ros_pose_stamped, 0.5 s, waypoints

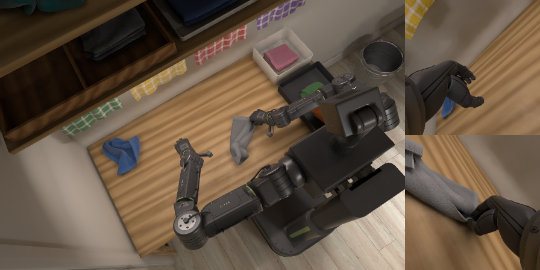R 418 24 813, 6 4 -100, 90 44 7, 0, tips 12 39 101, 15 49 105, 3 47 103, -11 45 103, -24 47 92. L 430 381 967, 11 -1 -99, -99 9 -11, 42, tips 12 -12 104, 18 -67 105, 3 -67 105, -10 -67 102, -23 -69 92. Base. Camera -59 452 2288, 36 -11 -93, -52 -85 -10
right_pose: {position: {x: 0.4178, y: 0.0241, z: 0.8129}, orientation: {x: 0.530, y: 0.847, z: 0.032, w: 0.017}}
right_gripper: {position: 0.0000}
right_thumb: {thumb_x: 0.0123, thumb_y: 0.0394, thumb_z: 0.1007}
right_index: {index_x: 0.0153, index_y: 0.0489, index_z: 0.1045}
right_middle: {middle_x: 0.0033, middle_y: 0.0472, middle_z: 0.1034}
right_ring: {ring_x: -0.0107, ring_y: 0.0452, ring_z: 0.1025}
right_little: {little_x: -0.0235, little_y: 0.0470, little_z: 0.0922}
left_pose: {position: {x: 0.4296, y: 0.3809, z: 0.9672}, orientation: {x: -0.674, y: 0.737, z: -0.039, w: 0.036}}
left_gripper: {position: 0.0423}
left_thumb: {thumb_x: 0.0123, thumb_y: -0.0120, thumb_z: 0.1044}
left_index: {index_x: 0.0178, index_y: -0.0668, index_z: 0.1055}
left_middle: {middle_x: 0.0034, middle_y: -0.0671, middle_z: 0.1051}
left_ring: {ring_x: -0.0104, ring_y: -0.0672, ring_z: 0.1023}
left_little: {little_x: -0.0229, little_y: -0.0690, little_z: 0.0916}
base: {forward: 0.0000, left: 0.0000, turn_left: 0.000}

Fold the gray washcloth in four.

right_pose: {position: {x: 0.4165, y: 0.0207, z: 0.8208}, orientation: {x: 0.531, y: 0.847, z: 0.030, w: 0.017}}
right_gripper: {position: 0.0007}
right_thumb: {thumb_x: 0.0169, thumb_y: 0.0612, thumb_z: 0.0888}
right_index: {index_x: 0.0164, index_y: 0.0308, index_z: 0.0975}
right_middle: {middle_x: 0.0039, middle_y: 0.0403, middle_z: 0.1011}
right_ring: {ring_x: -0.0107, ring_y: 0.0428, ring_z: 0.1025}
right_little: {little_x: -0.0235, little_y: 0.0447, little_z: 0.0922}
left_pose: {position: {x: 0.4304, y: 0.3809, z: 0.9673}, orientation: {x: -0.674, y: 0.737, z: -0.039, w: 0.036}}
left_thumb: {thumb_x: 0.0124, thumb_y: -0.0117, thumb_z: 0.1045}
left_index: {index_x: 0.0178, index_y: -0.0660, index_z: 0.1052}
left_middle: {middle_x: 0.0033, middle_y: -0.0672, middle_z: 0.1051}
left_ring: {ring_x: -0.0105, ring_y: -0.0677, ring_z: 0.1023}
left_little: {little_x: -0.0231, little_y: -0.0690, little_z: 0.0914}
base: {forward: 0.0001, left: -0.0003, turn_left: 0.000}
